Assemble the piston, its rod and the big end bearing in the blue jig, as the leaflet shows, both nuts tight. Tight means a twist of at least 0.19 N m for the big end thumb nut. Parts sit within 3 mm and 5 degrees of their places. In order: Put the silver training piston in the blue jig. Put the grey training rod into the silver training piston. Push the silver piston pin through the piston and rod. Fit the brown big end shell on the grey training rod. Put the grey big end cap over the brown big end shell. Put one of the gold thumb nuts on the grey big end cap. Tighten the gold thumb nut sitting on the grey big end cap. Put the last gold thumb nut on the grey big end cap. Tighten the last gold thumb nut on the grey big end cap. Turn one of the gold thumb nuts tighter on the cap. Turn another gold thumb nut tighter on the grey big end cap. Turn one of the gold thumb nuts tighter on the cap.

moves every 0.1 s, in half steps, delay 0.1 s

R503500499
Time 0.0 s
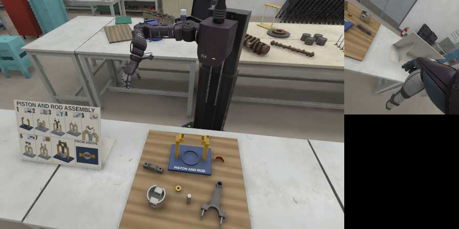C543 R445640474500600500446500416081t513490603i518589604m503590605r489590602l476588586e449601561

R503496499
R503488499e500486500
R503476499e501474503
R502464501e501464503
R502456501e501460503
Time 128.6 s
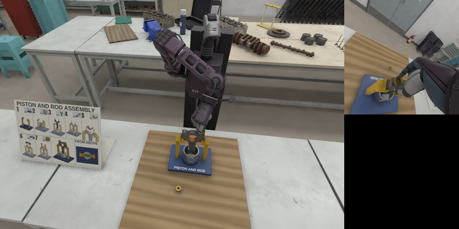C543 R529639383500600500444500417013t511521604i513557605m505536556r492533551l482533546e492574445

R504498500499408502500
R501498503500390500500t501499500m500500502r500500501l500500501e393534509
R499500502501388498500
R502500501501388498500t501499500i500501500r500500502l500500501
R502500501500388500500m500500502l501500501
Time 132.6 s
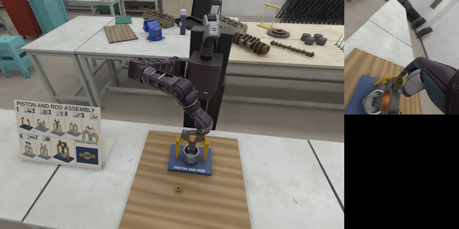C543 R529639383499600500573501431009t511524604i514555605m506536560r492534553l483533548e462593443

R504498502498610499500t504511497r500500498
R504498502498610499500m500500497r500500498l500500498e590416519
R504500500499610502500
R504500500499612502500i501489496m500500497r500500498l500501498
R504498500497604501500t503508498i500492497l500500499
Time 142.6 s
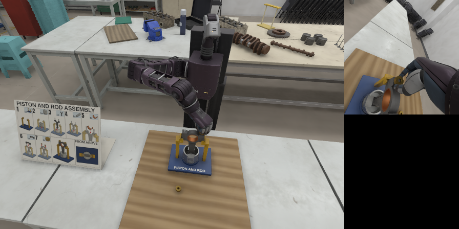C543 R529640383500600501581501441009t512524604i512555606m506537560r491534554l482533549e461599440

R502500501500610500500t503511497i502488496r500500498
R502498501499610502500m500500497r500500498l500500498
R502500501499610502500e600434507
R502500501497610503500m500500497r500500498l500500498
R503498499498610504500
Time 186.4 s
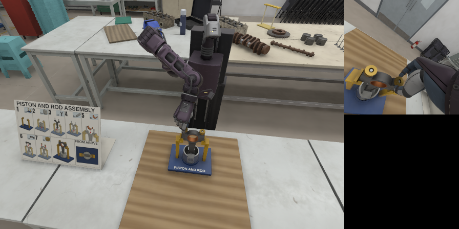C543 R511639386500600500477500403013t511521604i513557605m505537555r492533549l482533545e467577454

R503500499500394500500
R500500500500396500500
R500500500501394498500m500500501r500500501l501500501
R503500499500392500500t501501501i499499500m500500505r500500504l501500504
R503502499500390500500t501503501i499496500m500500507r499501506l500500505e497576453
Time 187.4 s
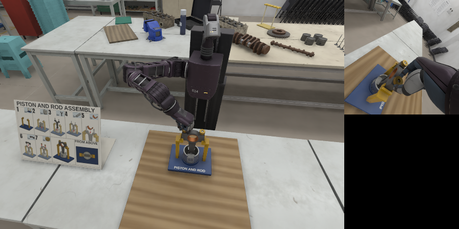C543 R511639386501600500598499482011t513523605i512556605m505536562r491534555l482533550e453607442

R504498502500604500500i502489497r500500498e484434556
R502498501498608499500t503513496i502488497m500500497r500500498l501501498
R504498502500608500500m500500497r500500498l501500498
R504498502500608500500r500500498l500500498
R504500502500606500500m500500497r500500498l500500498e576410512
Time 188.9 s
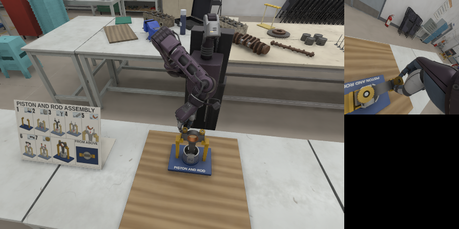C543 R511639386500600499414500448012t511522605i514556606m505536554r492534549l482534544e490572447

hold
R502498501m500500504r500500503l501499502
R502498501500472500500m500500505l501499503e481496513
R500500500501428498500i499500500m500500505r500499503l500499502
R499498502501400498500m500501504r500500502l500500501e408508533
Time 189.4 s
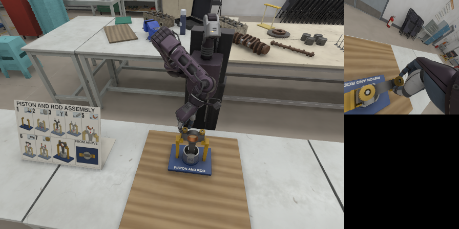C543 R511639385500600500419500442016t512519605i513559606m505536557r492534551l482534546e488572448

R499498502500390500500m500500502r500500502l500500501
R501500503500388500500m500500502
R504502502501390498500r500500502l500500501e400556517
R502500501501390498500l500500501
R503498499498394499500l500500501
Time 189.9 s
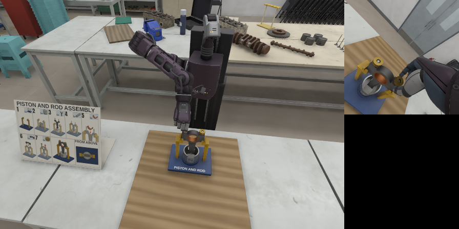C543 R511639386500600501514501401016t512519605i513559606m505536562r492533555l482533548e458584455

R501500498498394499500l500500501
R501502498500392500500l500500501
R502502501500388500500t500506500i500494500l501499501e493580453
R502500501500388500500
R504498502499414497500t500506500i500494500
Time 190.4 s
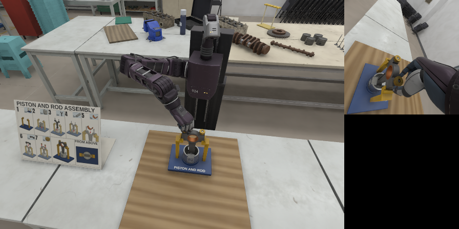C543 R511639386500600501586501449014t512520605i512558606m505536562r492533555l482533549e451602448

R504500502t500501499
R504500502499518502500t500507498i501493498r500501499e494484513
R504500502501570503500t500511496i502489496m500500498r500500498l500500498
R501500503499600502500t500514496i502488496m500500497r500500497
R501498503499608502500t502513496l501500498e496424553
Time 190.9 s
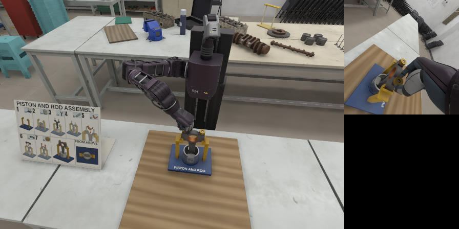C543 R511639385500600501588501453009t511523604i513554605m505536561r492533554l482532549e451601449

R504498502500608500500t503512497m500500497r500500498l501500498
R504498502500606500500i502487496m500500497r500500498e548404530
R504498502499604502500
R504498500499608502500m500500497r500500498l500500498
R504498500499610502500e600434492
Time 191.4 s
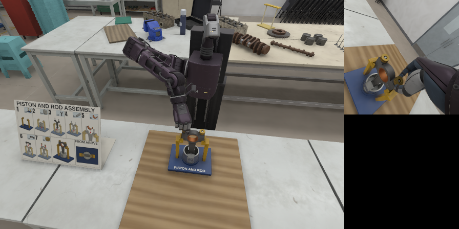C543 R511639386501600501519501402009t511524604i513554605m506536557r492533551l483532546e459582455

R503498499499610502500t504512497i501488496m500500498r500500498
R504498500498608504500
R503498499500610504500t505512497m500501499r500501498l500501499
R504498500501588503500t502507499i501494499r500500499
R504498500499544502500t500501500i500499500m500500501r500500501l500500501
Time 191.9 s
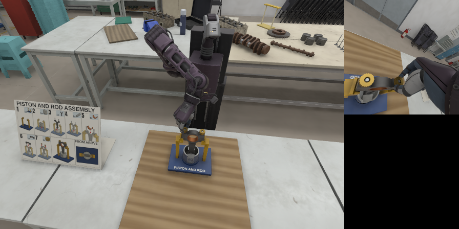C543 R511639386501600500427501431009t511523604i513554605m506536554r492533549l482533544e485572450

R504498502500490500500t499498500i500502500m500499501l500499501
R502498501500436500500t500496500i500503500
R502500501500404500500e414506530
R501500503500392500500t500498500
R501500503500390500500t501500500i500501500m500500503r500500502l500500501
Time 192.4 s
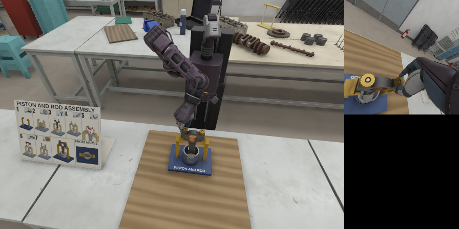C543 R511639385501600500443501418014t510520604i512558606m506536555r492533550l482532545e479572451

R502500501500388500500m500500505r500500503e400554519
R502500501500390500500t502500500m500500505l500501503
R502500501498394499500m500500502r499501503
R501500498499394497500m500500502r499501503l500500503
R501500498501394498500r500500502
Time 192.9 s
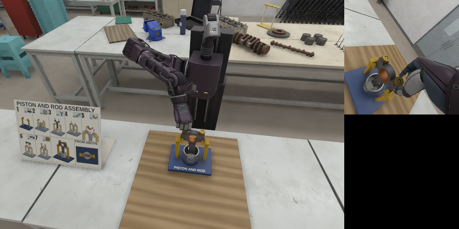C543 R511639386500600500540500408015t512520604i512559606m506536560r492533553l482533547e455587454

R501500498500392500500t500505500i500494500m500501503l500500502e491578457
R502500501500390500500r500500501
R504500502498406499500i500494500
R504500502498452499500t500501500
R504500502499504502500t500506499i501492498m500500499r500500499l501500499
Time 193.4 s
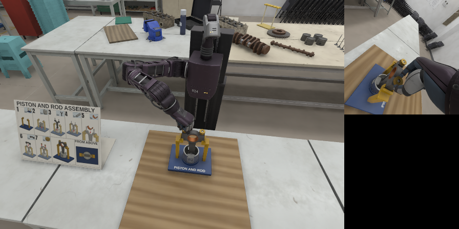C543 R511639385501600501598500479011t513522605i512555606m506537562r492534556l482533550e453607443

R504500502501560503500t500511497i502489496m500500497r500500497l501500498e480466535
R502500501499596502500t500513496i502488496
R501500503500606500500t501513496m500500497l501500498
R502500501500608500500m500500497r500500498l500500498e517412545
R504500502500606500500t503511497r500500498
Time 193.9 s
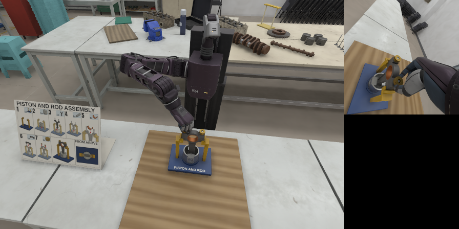C543 R511639386500600501573501432010t511523604i513554605m506537559r492534553l483533548e451598450

R504498502500604500500t503512497m500500497r500500498l500500498
R504500502500606500500e584418507
R504500500499610502500t504512497m500500497r500500498l500501498
R504498500499612502500
R504498500499612502500
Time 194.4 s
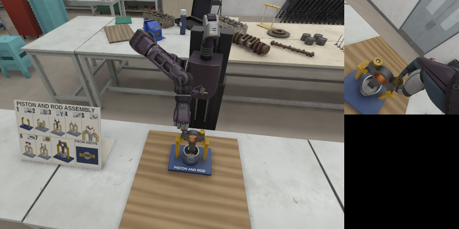C543 R511639386501600501484501401010t511523604i513554605m506537555r492533550l482533545e469575455

R504500500501610503500m500501498r500501498l500501498
R504500500501596503500t502508498i501492498m500501499r500501499l500500499
R504500500500552500500t500502500i500498500m500500501r500500501l500500501
Rt500499500i500502500m500499501
Rt501496500i500503500l500500501
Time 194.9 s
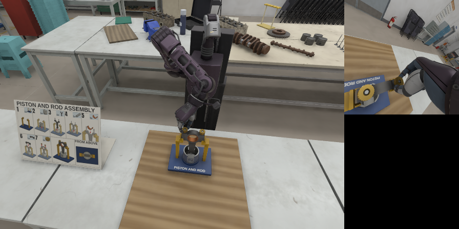C543 R511639385500600500416500446011t510523604i513555606m506538553r492534549l482534544e490572448

Ri500503500
hold
Rt501500500i500502500m500500504r500500502l500500501
R504498502502486501500m500500505r500499502l500500502
R503498503502450501500m499500505r500500502l501499504
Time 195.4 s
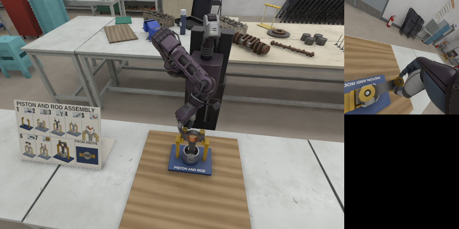C543 R511639385501600500416500446016t511519604i512558606m506537555r492534550l482534545e490572448

R503500503500416500500t501500500m499500504r500500502
R500500504500400500500r500500502l500500501e394526522
R499500502500398500500m500500502r500500502l500500501
R500500500499400497500m500500502
R502500501501400498500r500500501
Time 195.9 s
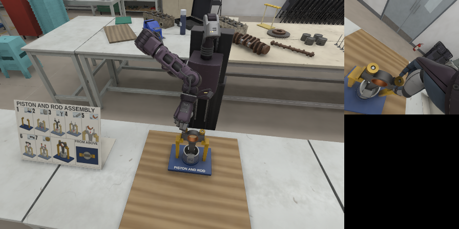C543 R511639386500600501472501404016t512520604i513560606m505536561r492533554l482534548e469577452

R502500501500400500500r500500501e429562507
R502500501500400500500l500500501
R502500501500400500500r500501501
R500500500500398500500t500504500i500493499
R503500499500396500500
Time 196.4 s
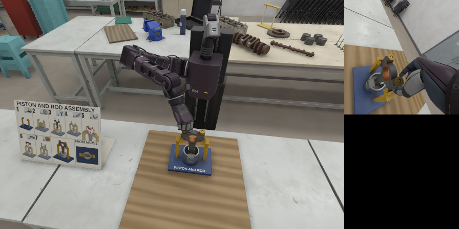C543 R511639386499600501560501420016t513520604i513560606m505536562r492533555l482533550e451595452

R503500499499410497500t500504500i500494500e512552459
R504500502499450497500t500499500i500499500
R503500503499502502500t500505499i501495499m500500499r500500499l500500499
R503500503501556503500t500510497i502491497m500500498r500500497l500500498
R502498501499592502500t501512497i502489497m500500497l501500498
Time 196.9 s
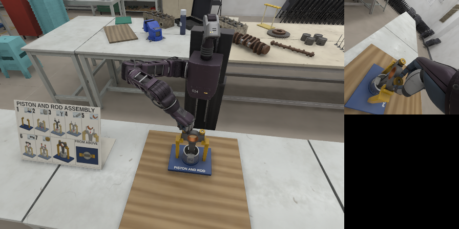C543 R511639386500600501593500464011t513522604i513555606m505536562r492534555l482533550e451605445

R504498502497606501500m500500497l501500498e508418545
R504498502499610502500t502511497i501488496m500500497r500500498l501500498
R504498502500610500500m500500497r500500498l500500498
R504498502500610500500t503511497r500500498l500500498e576418508
R504498502499610502500m500500497r500500498l500500498
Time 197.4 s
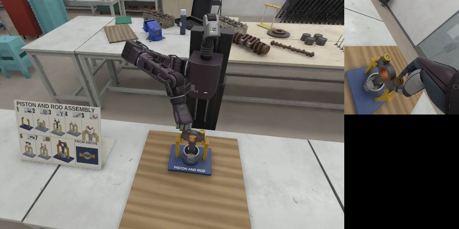C543 R511640386500600501526501403009t511523604i513554605m505536558r492534552l483533547e457586454

R504498502498610504500
R504498502498610504500m500500498r500500498l500500498e604460474
R504498502499596502500t502507499i501492498l500500499
R504498502499554502500t500502500i500498500m500500501r500500501l500500501
R504498502499502502500t500499500i500502500l500500501
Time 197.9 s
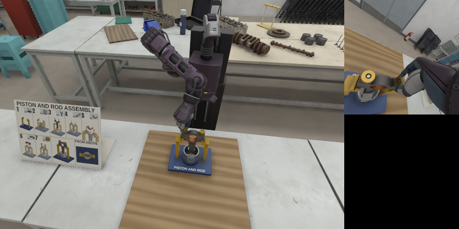C543 R511640386501600500432500427010t512523604i512555605m505536554r492534549l482533544e482573449

R503498503502446501500t500497500i500503500e457506518
R501500503502410501500
R501500503500394500500t500499500
R502500501500394500500e404548518
R502500501501392498500t501500500m500500503r500500502l500500501
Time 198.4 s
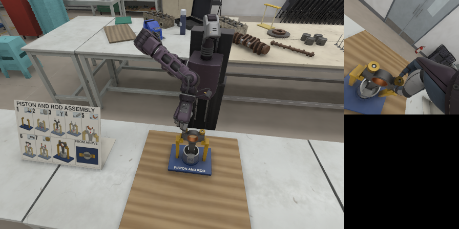C543 R511639386500600501489501401014t511521604i512558605m505536556r492534550l482533545e463580454

R502500501501394498500t501499500i500501500m500500505l501499502
R501500498500394500500l501499502
R501500498500392500500t500504501i500494500m500500504r499500504l500500504
R502500501500394500500i500494500e487578461
R502500501499406497500t500505500i500494500
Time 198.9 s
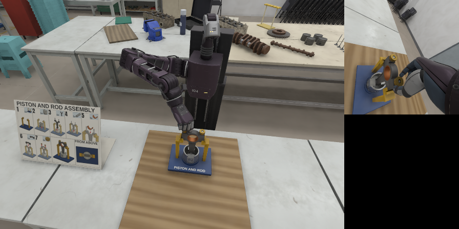C543 R511639386499600501570501429014t512521604i512558606m505536561r492534553l483533548e451597451

R504500502499448497500t501503499i501496499
R504500502500500500500t500507498i501492498m500500499r500500499l500500499
R504500502501554503500t500512496i502489496m500500497r500500497l500500498e493460530
R502500501499590502500t500514496i502488496l501500498
R503498503499604502500m500500497l501500498
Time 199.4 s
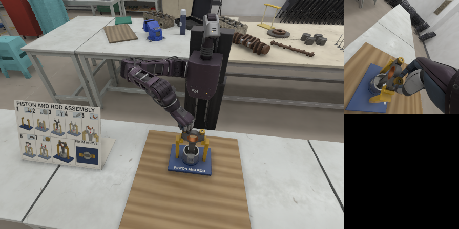C543 R511640386500600501585501448010t512523605i513554605m505536561r491534554l482533549e451602448

R504498502499606502500t502513497m500500497r500500498l501501498
R504500500500606500500t503512497r500500498e563408520
R504498502498608499500t504512497m500500497r500500498l500500498
R504498502499610502500
R502498501499608502500m500500497r500500498l500500498
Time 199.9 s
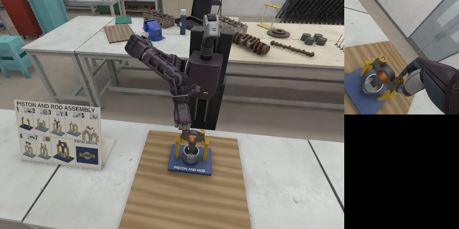C543 R511640386501600501505501400009t510524604i513555605m506536556r491534551l482534546e462580455

R502498501499608502500e605462475
R504498502501594503500t503508498i501492498m500500499
R505498502501552503500t500502500i500498500m500500501r500500501l500500501
R504500502499512502500t499498500i500501500
Rt499496500i500503500
